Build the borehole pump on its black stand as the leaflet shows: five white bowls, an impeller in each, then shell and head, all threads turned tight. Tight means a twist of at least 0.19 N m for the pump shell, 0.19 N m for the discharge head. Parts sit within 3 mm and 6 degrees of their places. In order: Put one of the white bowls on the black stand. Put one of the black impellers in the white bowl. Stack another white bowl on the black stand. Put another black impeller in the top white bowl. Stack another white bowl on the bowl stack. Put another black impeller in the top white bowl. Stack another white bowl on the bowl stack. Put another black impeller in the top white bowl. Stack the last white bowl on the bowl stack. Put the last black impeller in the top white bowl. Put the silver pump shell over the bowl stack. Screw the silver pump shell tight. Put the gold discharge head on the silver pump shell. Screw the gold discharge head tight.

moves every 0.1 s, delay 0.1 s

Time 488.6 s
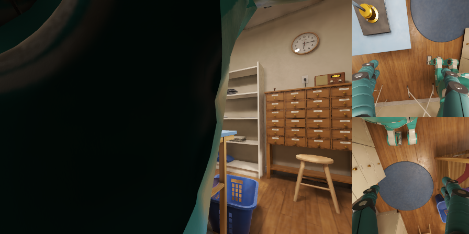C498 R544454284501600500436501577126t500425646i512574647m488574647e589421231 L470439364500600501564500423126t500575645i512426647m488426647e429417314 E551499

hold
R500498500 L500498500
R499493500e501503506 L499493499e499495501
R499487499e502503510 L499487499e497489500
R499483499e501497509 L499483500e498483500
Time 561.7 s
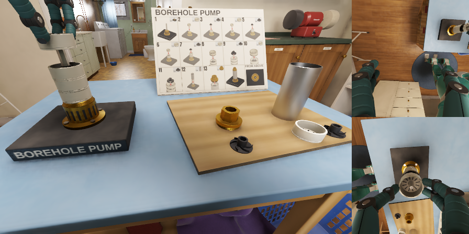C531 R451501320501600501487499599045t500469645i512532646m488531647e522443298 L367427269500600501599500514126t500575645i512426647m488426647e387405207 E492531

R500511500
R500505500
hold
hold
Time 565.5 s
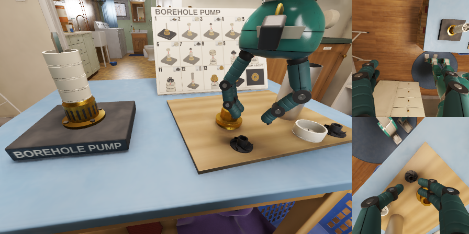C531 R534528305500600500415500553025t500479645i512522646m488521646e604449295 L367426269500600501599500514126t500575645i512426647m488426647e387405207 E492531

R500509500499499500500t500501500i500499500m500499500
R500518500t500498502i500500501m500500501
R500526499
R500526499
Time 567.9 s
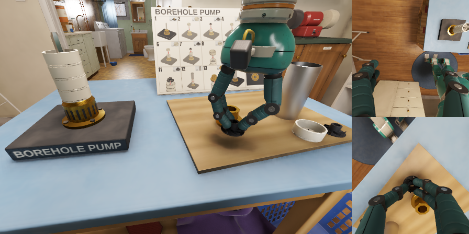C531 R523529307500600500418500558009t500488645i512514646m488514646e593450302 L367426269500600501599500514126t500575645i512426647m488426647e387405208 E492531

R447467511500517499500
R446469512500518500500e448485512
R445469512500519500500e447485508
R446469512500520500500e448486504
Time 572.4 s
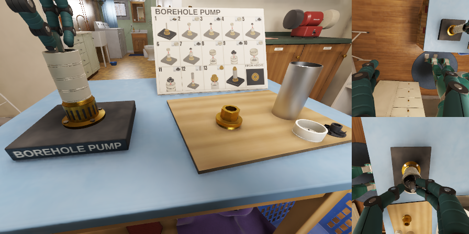C531 R452498319500600501482499598038t500472646i512527647m488527647e524440298 L367426269500600501599500514126t500575645i512426647m488426647e387405208 E492531

R541480497500497500500
R554493498500495500500t500492500e556487515
R559507498499493500500
R560516497499491500500
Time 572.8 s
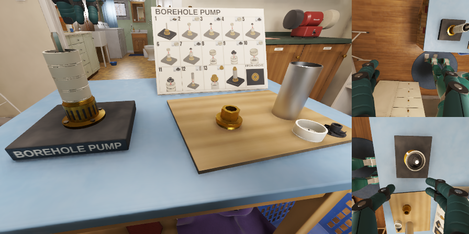C531 R470493319500600502477498597066t500458646i512541647m488541647e547435305 L367426269500600501599500514126t500575645i512426647m488426647e387405208 E492531

R559519497499490500500
R558520497499490499500e556506500
R558520497499489499500
R558520497499488499500
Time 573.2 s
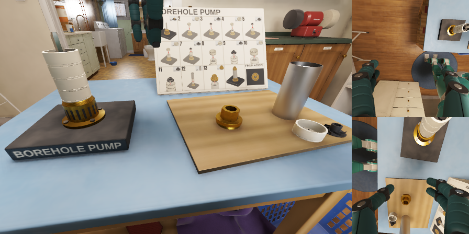C531 R500503317500600501460499592067t500457646i512541646m488542647e574438305 L367426269500600501599500514126t500575645i512426647m488426647e387405207 E492531

R559521497500488500500
R559519497500488500500
R558519497499488499500e551506478
R557520498500488499500e548504474
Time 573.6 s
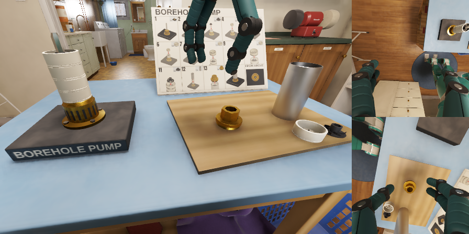C531 R526512316500600501444499583067t500457646i512541646m488542647e598443297 L367426269500600501599500514126t500575645i512426647m488426647e387405207 E492531

R558520498500488500500e546506470
R559520497499489499500e544506467
R558519497500489499500e538502465
R556519498500490500500
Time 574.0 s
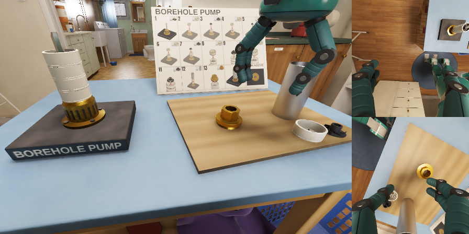C531 R549520315500600500432500573067t500457646i512541646m488542647e617444283 L367426269500600501599500514126t500575645i512426647m488426647e387405208 E492531

R552518498500491500500
R541514498500491499500
R528509499500493499500
R514504500500496499500
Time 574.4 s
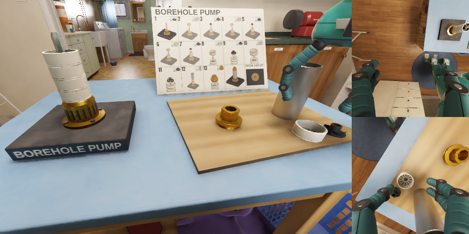C531 R570527314500600500421500562067t500457646i512541646m488542647e627445271 L367426269500600501599500514126t500575645i512426647m488426647e387405207 E492531

hold
hold
hold
hold
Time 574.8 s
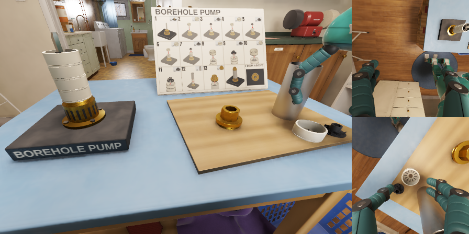C531 R572527314500600500421500561067t500457646i512541646m488542647e627445270 L367426269500600501599500514126t500575645i512426647m488426647e387405207 E492531

R500506499t500504500i500496500m500496500
R499513499t500503500i500497500m500498500
R499522498t500503500i500497500m500497500
R500527499t500503500i500497500m500497500
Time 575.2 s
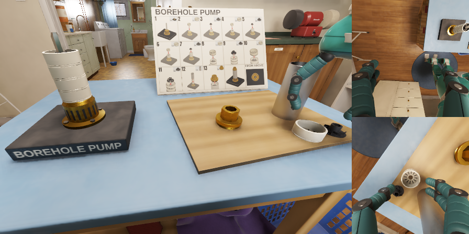C531 R571533313500600500421500561062t500460646i512539647m488540647e627447272 L367426269500600501599500514126t500575645i512426647m488426647e387405207 E492531

R500523499t500508499i500494499m500494499
R500515499t500502500i500499500m500499500
R500508499t500505500i500496500m500496500
Rt500505500i500496500m500494500
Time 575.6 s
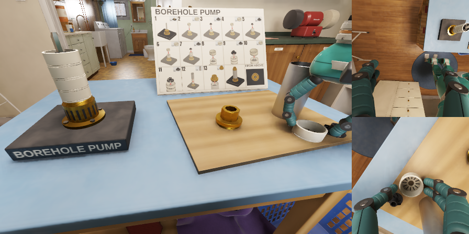C531 R571540313500600500421500561055t500464645i512536646m488536646e626450274 L367426269500600501599500514126t500575645i512426647m488426647e387405207 E492531

R500500500t500505500i500495500m500490500
Rt500505500i500495500m500495500
Rt500499500i500496500m500501500
Rt500501500i500500501m500499500
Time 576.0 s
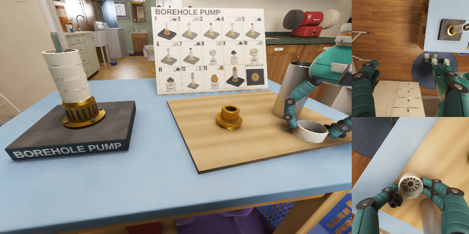C531 R571541313500600500421500561048t500467646i512531646m488532647e626450274 L367426269500600501599500514126t500575645i512426647m488426647e387405207 E492531

Rt500505499i500498500m500495499
Rt500510498i500495499m500492499
Rt500513497i500491498m500490498
hold
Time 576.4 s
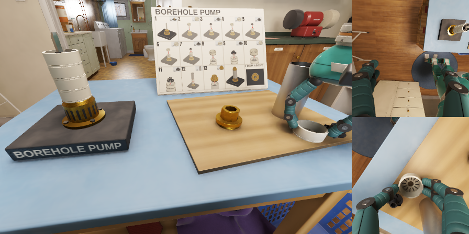C531 R571541313500600500421500561046t500468645i512531647m488532647e626450274 L367426269500600501599500514126t500575645i512426647m488426647e387405207 E492531

Ri500491498m500490498
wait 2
R496491501
R490482501
R476475502500501501500e492492511
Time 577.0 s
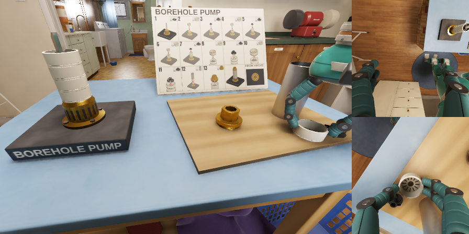C531 R570538313500600500421500561045t500469645i512531646m488531647e626449274 L367426269500600501599500514126t500575645i512426647m488426647e387405207 E492531

R462472503500502500500e483492521
R452472504500505500500e476495528
R447475504499508500500e469498533
R446477504499510500500e465496533
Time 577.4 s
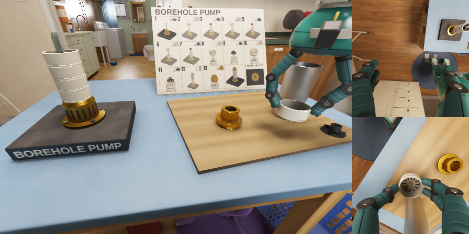C531 R553526315500600500424500565045t500469645i512531646m488531647e615447286 L367426269500600501599500514126t500575645i512426647m488426647e387405207 E492531

R445478504500510500500e460495532
R445478504500511500500e458494529
R445479503500512500500e456494526
R445479504500512501500e454492522
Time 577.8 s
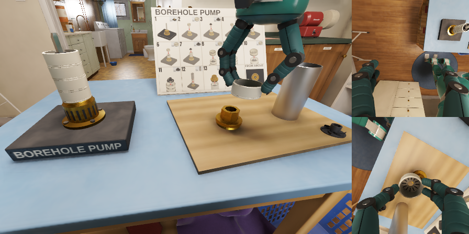C531 R528516316500600500436500577045t500469645i512531646m488531647e596444299 L367426269500600500599500514126t500575645i512426647m488426647e387405208 E492531

R445479504500512501500
R445479504500513500500
R445479504500513500500
R445479504500513501500
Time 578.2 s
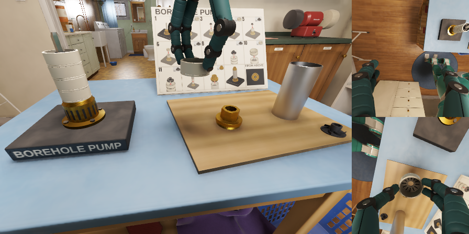C531 R504506318500600500452500588045t500469645i512531646m488531647e574441306 L367426269500600501599500514126t500575645i512426647m488426647e387405208 E492531

R445479504500512501500e448488502
R446479504500512500500
R446478504501512500500
R447480504501511500500
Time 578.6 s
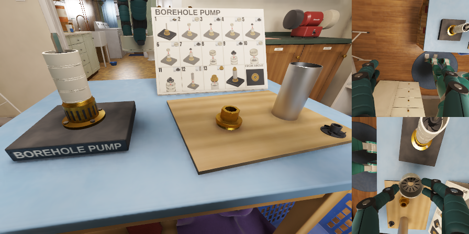C531 R479497320500600499470501595045t500469645i512531646m488531647e549437305 L367426269500600501599500514126t500575645i512426647m488426647e387405207 E492531

R451481504501510500500
R463486503500509501500
R476490502500507501500
R488495502501504500500
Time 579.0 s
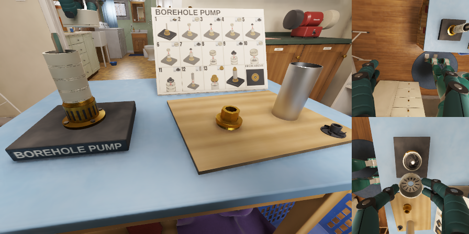C531 R459489321500600499486501599045t500469645i512531646m488531647e531436300 L367427269500600501599500514126t500575645i512426647m488426647e387405207 E492531

hold
hold
R501500500
hold
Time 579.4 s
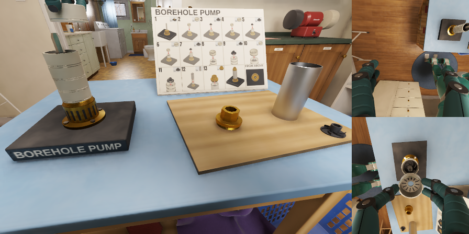C531 R458489321500600500487500599045t500469645i512531646m488531647e530436300 L367426269500600501599500514126t500575645i512426647m488426647e387405207 E492531

R499500500
R491502499
R483504497501500499500
R482505497
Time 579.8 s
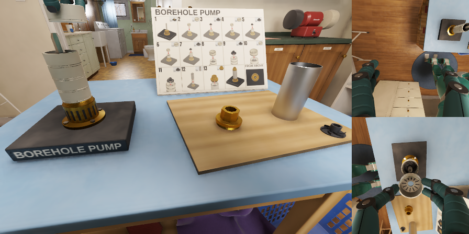C531 R456490321500600500487500599045t500469645i512531646m488531647e525437298 L367426269500600501599500514126t500575645i512426647m488426647e387405207 E492531

R485505498
R492506499e492499495
R498506500e496499499
R500506500
